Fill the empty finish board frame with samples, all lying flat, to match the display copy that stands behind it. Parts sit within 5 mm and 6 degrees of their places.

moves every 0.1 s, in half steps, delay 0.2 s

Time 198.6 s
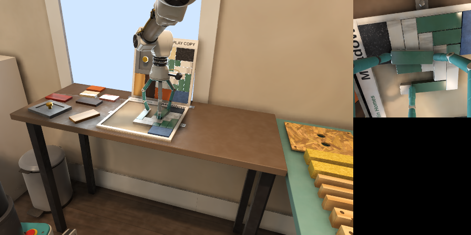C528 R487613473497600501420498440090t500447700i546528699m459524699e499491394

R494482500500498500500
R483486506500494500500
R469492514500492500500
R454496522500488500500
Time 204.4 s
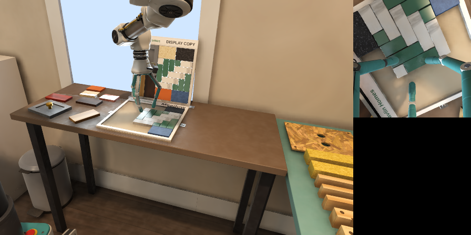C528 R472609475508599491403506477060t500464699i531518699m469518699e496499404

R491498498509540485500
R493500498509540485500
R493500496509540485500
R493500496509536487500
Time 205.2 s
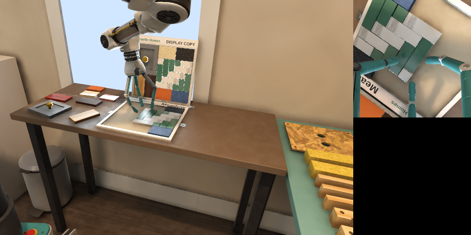C528 R471610475521598494406522525062t500463700i532518700m468519700e495503406

hold
hold
R498510499
R498520499e499502504
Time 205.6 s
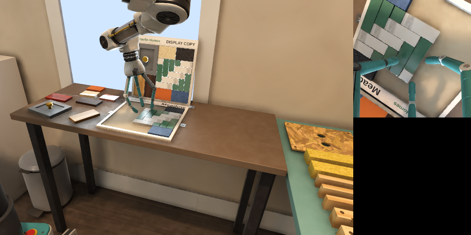C528 R471610475522597493406523527062t500463700i532518700m468519700e495503406

R499524498
R499516498
R501508498
R507502494
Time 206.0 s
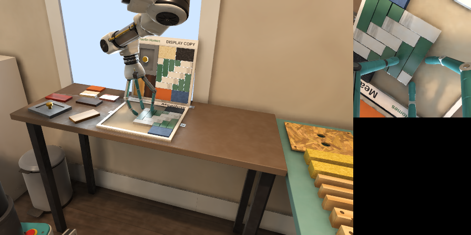C528 R471614476522597493406523527062t500463700i532518700m468519700e494504407

R509498496
R509498494
hold
hold
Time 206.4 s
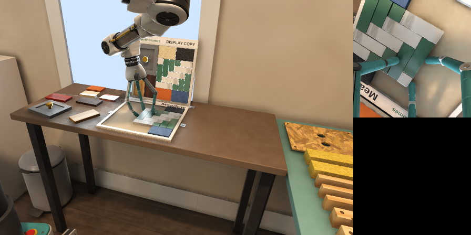C528 R472615475522597494406522527062t500463700i532519700m468519700e495503406

hold
R498490499
R494480500m500499499
R490468503500498500500
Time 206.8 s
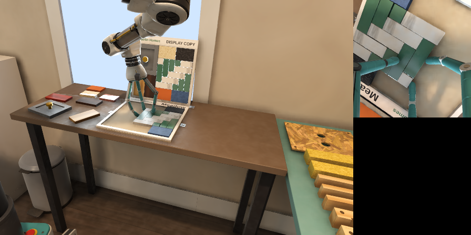C528 R473614475521597493406522527062t500463700i532519700m467519700e495503406

R486462504499496502500t500497500i502501500m498501500
R474462513497492505500t500492500i507504500m493504500
R459464523495488505500t500487500i512507500m488507500
R435474537494484508500t500484500i514508500m486509500
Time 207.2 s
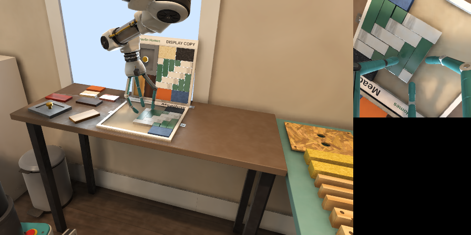C528 R470609476520598493405521525068t500459700i535520700m465520700e495502406

R417486544492482508500t500487500i512507500m488507500
R404492554494482510500t500492500
R399496555494482510500
R397496558494482510500e458534575
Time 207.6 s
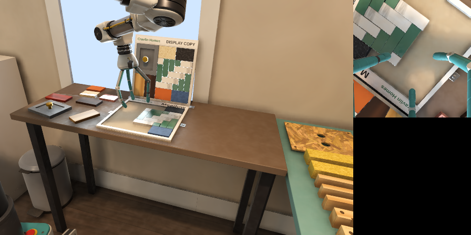C528 R457606484516598491402517514102t500442700i550529700m450529699e491507415

R397496558494480510500
R397496558496480509500
R397496558496482509500
R395498558497482511500
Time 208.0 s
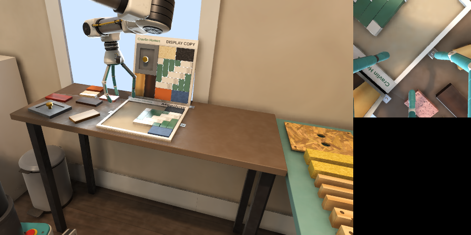C528 R438606494511599489401511501104t500441700i551529700m450529699e482514430

R395498558497482511500
R397498556497482511500
R397498556496482509500
R401498555497482511500
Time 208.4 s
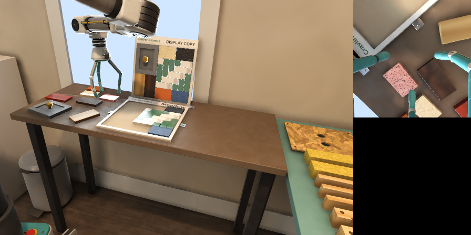C528 R419606505506599487401504489104t500441700i551529700m450529699e470519443

R408502551497482511500
R422510543499482511500
R435518536499482511500
R455520524498484509500
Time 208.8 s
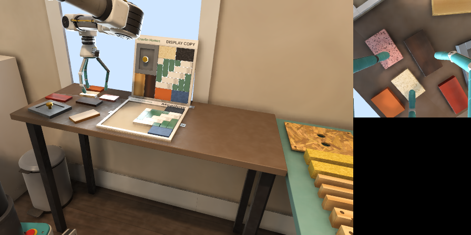C528 R402607515500599485402497478104t500441700i551529700m450529699e457522453

R469516516500486508500
R483508506
hold
hold
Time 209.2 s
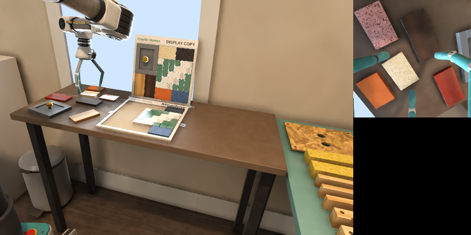C528 R395610519497599484405492470104t500441700i551529700m450529699e451524457

R499498498
hold
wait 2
R499508498e499498502
R501520498
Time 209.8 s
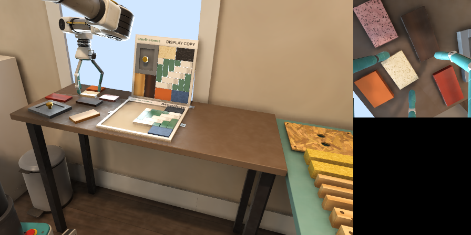C528 R395610519497599484405492469104t500441700i551529700m450529699e451524457

R501526498
R501524498
R499518496
R498512499
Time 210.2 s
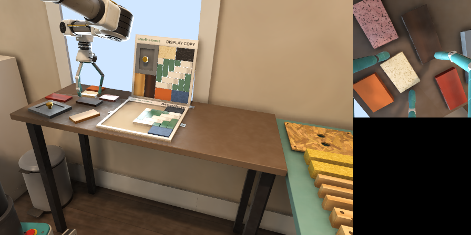C528 R396615519497599484405492470104t500441700i551529700m450529699e450525457

hold
hold
hold
Rt500505500i496498500m505497500
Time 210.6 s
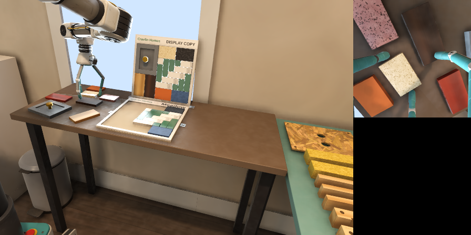C528 R396616519497599484405492469104t500441700i551529700m450529699e450526456

Rt500510500i492495500
Rt500505500i496498500
Rt500499500i496498500m499500500
Rt500503500i497498500m504497500
Rt500508499i491495499m510493499
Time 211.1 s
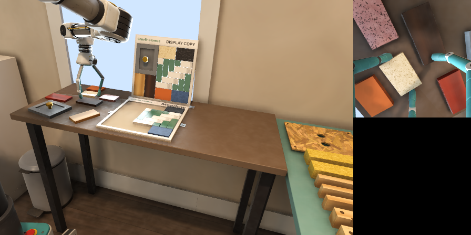C528 R396616519497599484405492469094t500446700i545526700m452528699e450526456

R499492498
R499486496t500509499i493496499m511492499
R499474498m510490500
R503466495m509490500
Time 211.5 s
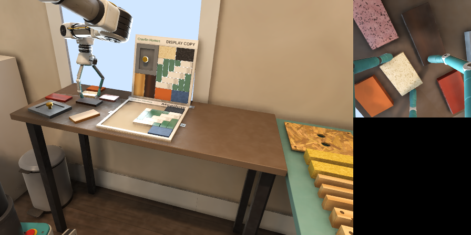C528 R396616519497599484405492469085t500449699i536521699m455529699e450526456

R514462492t500507500i501500500m506490500
R533468485500502500500t500505500i503502500m504492499
R556476475t500504500i505503500m503492499
R576486468t500505500i503502501m505492500
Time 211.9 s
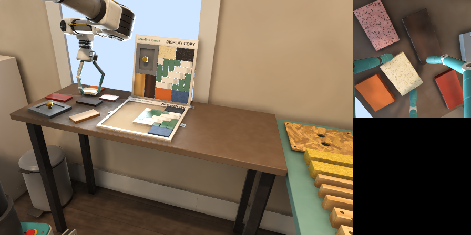C528 R398610518497599485405492470084t500449699i535520699m455529700e454523455

R593494461498502501500t500508500i498499500m509491500
R602496457i496497500m510491500
R606496456m510490499e572472442
R608496455499502498500i498499500
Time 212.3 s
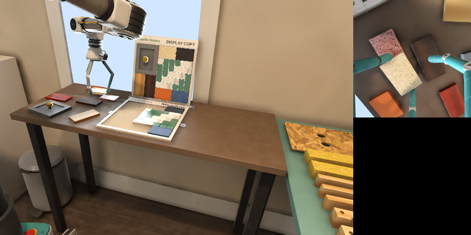C528 R414609512496599484405491471085t500449699i536521699m454528700e466521447

R608496455499504498500
R608498455i500501500m508490499
R608496455500502500500t500507499i501501500m507491499
R608496455500502500500i502501500m506491499
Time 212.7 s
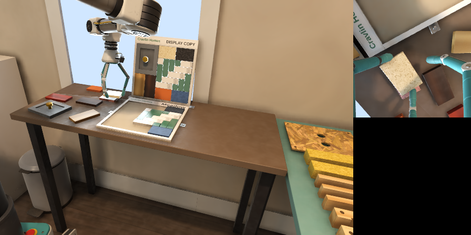C528 R435609504496599484404492473084t500449700i534520699m455528700e478515435

R608496455
R608496455500502500500t500506500
R606496456m508491499
R600496457499504498500t500507500i499499500m509490499
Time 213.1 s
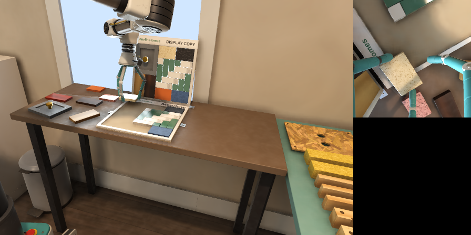C528 R455609496496599484404491474085t500449699i536521699m454528699e486510424

R589496462t500508500i498499500
R574496468
R557498475502502499500
R539502482
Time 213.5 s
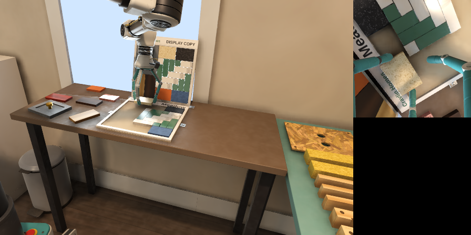C528 R472609489496599484403492475084t500449700i535520699m454528699e491506416

R522502488i501500500m508490500
R509500496t500507500i502501500m507491500
R501498498t500506500m506491500
Rm507491499
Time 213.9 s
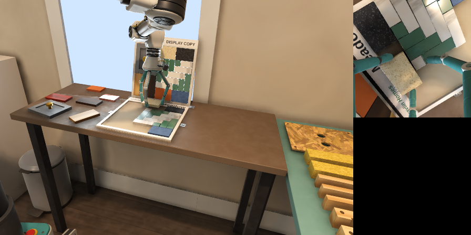C528 R478610487496599484403492476084t500449700i535520699m454528700e493504413

Rt500508499i499499500m509490499
Ri498499500m510490499
R498498499
R498504499
R498508499500502500500m508490499
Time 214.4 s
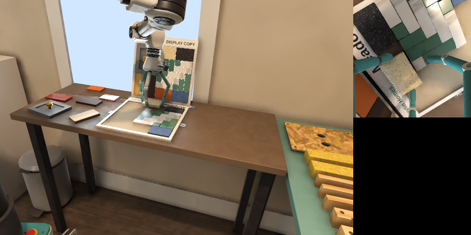C528 R478610487496599484403492476084t500449699i535520699m454528700e493504413

R498510499t500506500i502501500m507491499
R499508496i503502500m506492499
R498504494t500505500
R498502492t500507500i499500500m508491500
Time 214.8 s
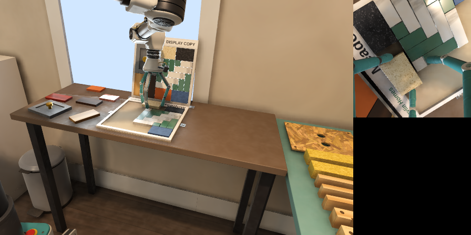C528 R478612487495599484403492477085t500449699i535520699m454528699e492505413

R497502495t500508500i498499500m510490500
R497506497m510490499
R498508499i498499500
R498508499t500504500i499500500m504495500
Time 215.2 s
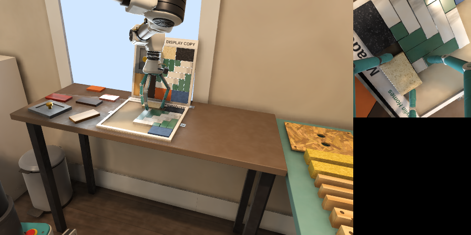C528 R478613486495599484403492477085t500449700i536521699m454528700e492506413

Rt500501500i501500500m499500500
R498498499t500499500i502501500m498500500
Rt500498500i503502500m498500500
Rt500498500i503502500m498500500
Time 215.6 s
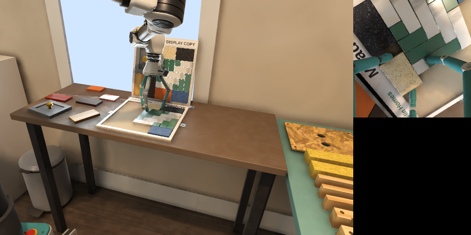C528 R478615486496599484403492477085t500448700i535520699m454529700e492506413

Rt500497500i503502500m497501500
Rt500495500i509505500m494502500
Rt500496500i512506500m496502500
Rt500499500m499500500
Rm502498500
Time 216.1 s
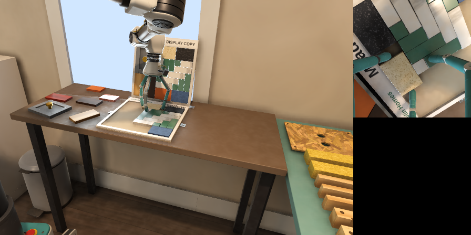C528 R478615486496599484403492477098t500443700i542525699m449530700e492506413

R495492497498500492500
R492484494494498479500
R496480491493498475500e494500518
R506486490
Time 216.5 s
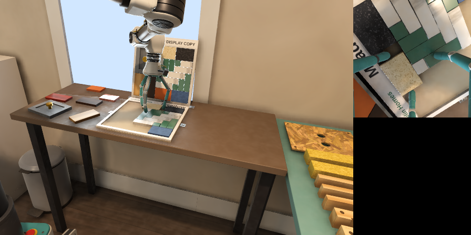C528 R478614486498599484403494477103t500442700i550528699m450529700e491507414

R518492491
R524498490
R521498493m501499500
R517498494
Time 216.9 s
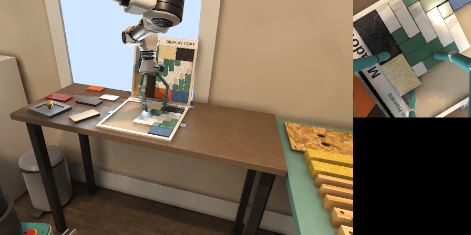C528 R480613485508598481403503476103t500442700i550528699m449529700e492505415

R511498495
hold
hold
Rm502499500
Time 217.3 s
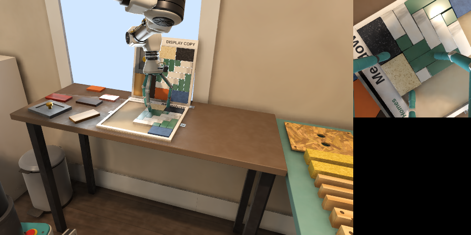C528 R483613484507598481403503476103t500442700i550528699m450529700e492505414

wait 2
R495490497
R494480500m502498500
R492468500
R486464502t500497500i503502501m497501500
R472464505502500501500t500496500i504503501m495503500
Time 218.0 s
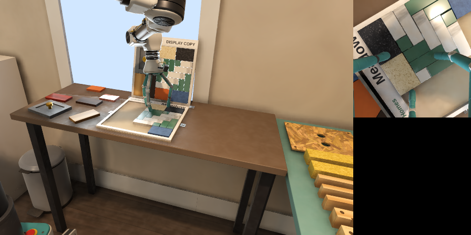C528 R483611484507598481403503476101t500442700i550528699m451528700e492504413

R454470512i503502500
R430482518505500503500
R410492526
R398498531505498503500
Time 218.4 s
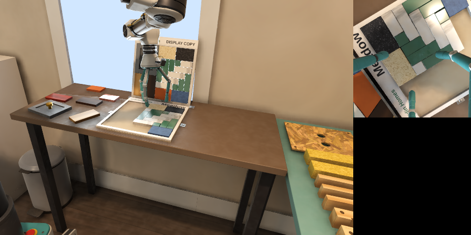C528 R477605486507598482403502476110t500439700i553531700m447530700e492504414

R392500536505498503500
R390500539
R391500543505500503500
R393500549505500503500e460526560
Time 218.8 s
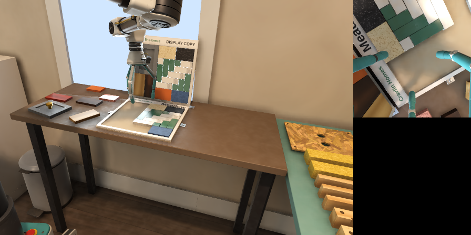C528 R459606492505599485403502475110t500439700i553531699m447531700e488509422

R394498552505500503500
R395498558505500503500
R397500564505500503500
R398500570507500502500
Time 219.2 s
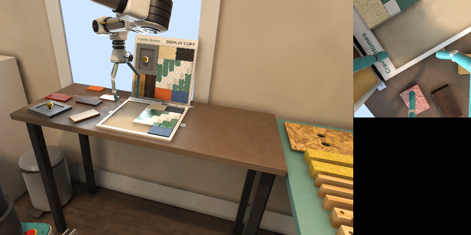C528 R440606502504599488403501475110t500439700i553531699m447531700e479514434

R399500574507498502500
R400498578507498502500
R403500581
R408500582505500503500
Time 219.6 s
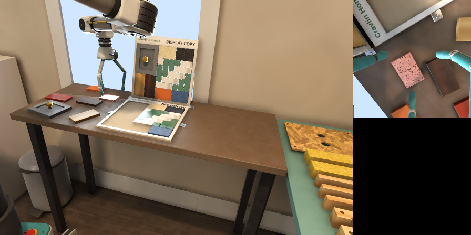C528 R421607515502600491403500475110t500439700i553531699m447531700e466520447

R415500580507500502500
R427510569507500502500
R440518555507500502500
R456520538
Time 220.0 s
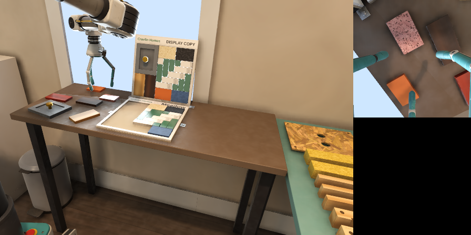C528 R405607530500600493403499475110t500439700i553531699m447531700e450522458

R471514524504500501500
R487506512504498501500
hold
hold
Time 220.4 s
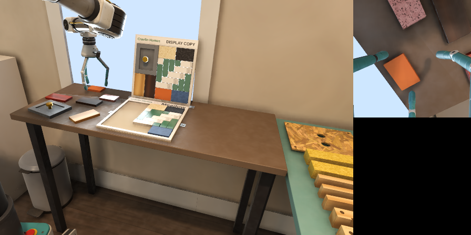C528 R397611538499600495403498474110t500439700i553531699m447531700e443524462

hold
R497510497
R497522497
R497528497
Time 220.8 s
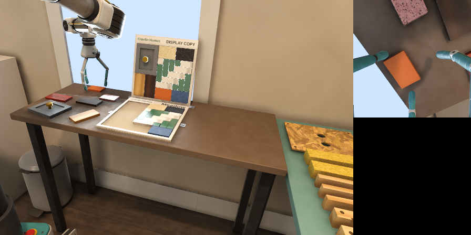C528 R397611538499600497404498474110t500439700i553531699m447531700e443524461

R498522499
R498516499
R497510497
R497504497
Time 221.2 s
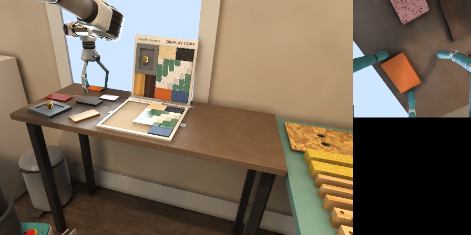C528 R397616538499600496404498474110t500439700i553531699m447531700e441526461

hold
hold
Rt500505500i495497500m505497500
Rt500510500i490494500m510495500
Rt500511500i490494500m510494500
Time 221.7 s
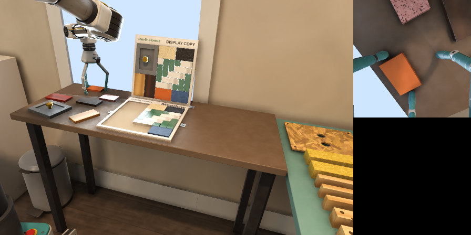C528 R397617538499600497404498474110t500439700i553531699m447531700e441526461

Rt500503500i495497500m505497500
Rt500505500i493496500m508494500
Ri495497500
R498494499t500509499i492496499m510493499e501492504
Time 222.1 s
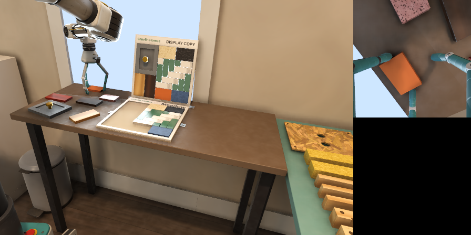C528 R397617538499600497404498474092t500446700i543525699m454528700e441526461

R498486499t500510499i494497499m509492499
R499476496m508491499
R502464493m508488499
R511464480t500507499i501500500m506489499
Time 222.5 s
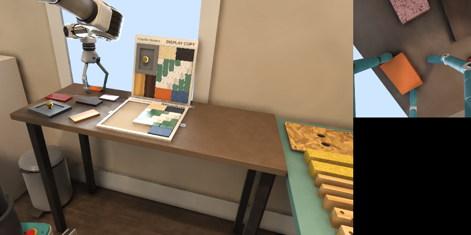C528 R397616538499600496404498474083t500448699i535520698m457529700e442525461

R522466465t500506500i503501501m505490500
R537476443500502500500t500505500i504502501m504491500
R550486423m505491499
R562492405t500508500i498499500m509490499
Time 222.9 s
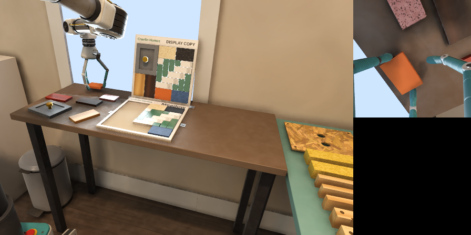C528 R400611534499600497404498474085t500448699i536520699m455528700e450523458

R568496396
R569496393m509490499
R571498391m509489499
R571498391e585470412
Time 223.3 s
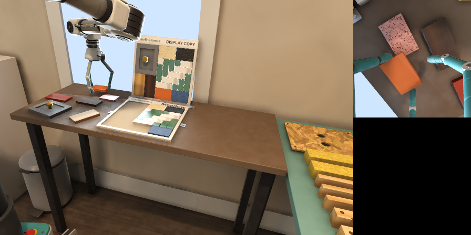C528 R411610517499600497403499475084t500448700i535520699m455528700e467522444

R571496391e580462411
R569496391e573458409
R570498389e568452406
R571498391
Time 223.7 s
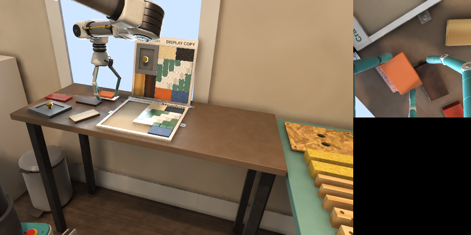C528 R425610498499600497403499475084t500448700i535520699m455527700e482516427

R571496391
R571496391
R571496391
R571496391500502500500
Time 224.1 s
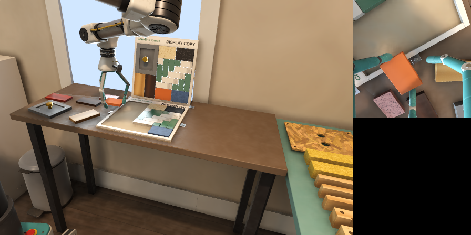C528 R438610478499600497403498475084t500448700i535520699m455527700e493506410

R569498391
R569498393
R566498398498500501500
R559496408
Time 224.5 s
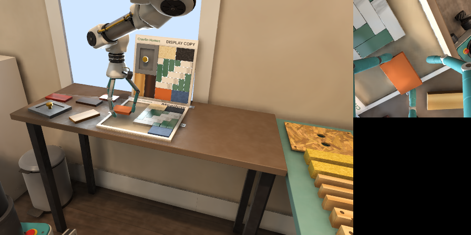C528 R451610458499600497403499475084t500448700i535520699m455527700e499491393

R548496421
R536498441
R524502459
R512504476
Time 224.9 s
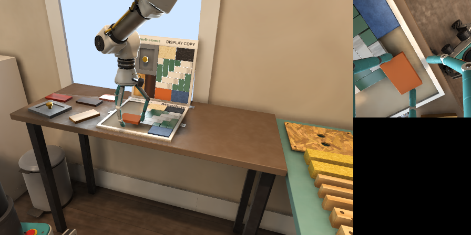C528 R462610443499600497403498475084t500448700i535520699m455527700e499479383

R505502488m508488499
hold
hold
hold
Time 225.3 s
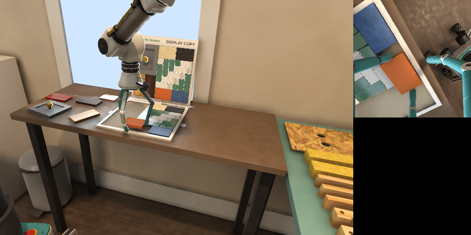C528 R465611438499600497403498475084t500448700i535520699m455527700e499477381

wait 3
R498498501
hold
R498498499
hold
hold
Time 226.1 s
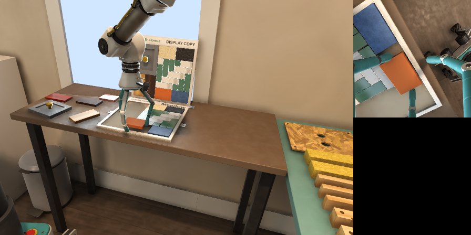C528 R465611439499600496403498475084t500448700i535520699m454527700e499477382

R498502499502502499500
R499508496
R499512496
R498510499
R498506501
R499502502
